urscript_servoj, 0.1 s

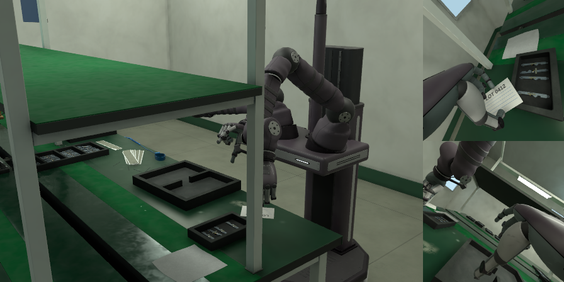R joints 43 83 80 145 3 -87 -99, 529 29 150, 74 20 -64, 62 17 76, 82, tips 15 -24 137, 15 110 140, 7 35 79, -9 32 70, -22 32 62. L joints -31 54 -54 93 -6 15 47, 688 370 77, 0 -1 -100, -75 -67 0, 36, tips 15 -7 132, 16 -77 133, 7 -38 66, -9 -37 57, -23 -36 52. Torso joints 439. Camera 1544 1262 671, -58 -76 -29, -79 61 -2
servoj([0.7546, 1.4572, 1.4013, 2.5393, 0.0574, -1.5256, -1.7248]) # right
rq_move(73) # right
set_thumb([0.015, -0.024, 0.137]) # right
set_index([0.015, 0.110, 0.140]) # right
set_middle([0.007, 0.035, 0.079]) # right
set_ring([-0.009, 0.032, 0.070]) # right
set_little([-0.022, 0.032, 0.062]) # right
servoj([-0.5390, 0.9462, -0.9461, 1.6296, -0.1064, 0.2621, 0.8119]) # left
rq_move(175) # left
set_thumb([0.015, -0.007, 0.132]) # left
set_index([0.016, -0.077, 0.133]) # left
set_middle([0.007, -0.038, 0.066]) # left
set_ring([-0.009, -0.037, 0.057]) # left
set_little([-0.023, -0.036, 0.052]) # left
set_torso([0.439])

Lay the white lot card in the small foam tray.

servoj([0.7557, 1.4577, 1.4010, 2.5394, 0.0567, -1.5239, -1.7234]) # right
rq_move(72) # right
set_thumb([0.015, -0.025, 0.137]) # right
set_index([0.015, 0.109, 0.140]) # right
servoj([-0.5789, 1.0753, -1.0123, 1.5117, -0.0669, 0.4273, 1.0346]) # left
rq_move(209) # left
set_thumb([0.016, -0.013, 0.133]) # left
set_index([0.016, -0.071, 0.132]) # left
set_little([-0.023, -0.035, 0.052]) # left
